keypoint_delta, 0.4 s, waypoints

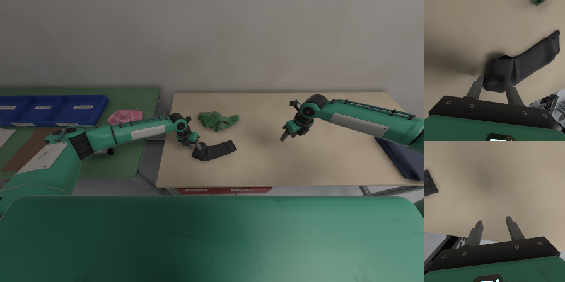R 382 588 396, -1 100 0, 94 0 35, 54. L -97 703 403, 30 95 -11, 90 -32 -31, 50. Base. Head 0 57. Camera 1548, 0 84 54, 100 0 0

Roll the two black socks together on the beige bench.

R500500500 L500521499500501500501501501 B500500500 E500500
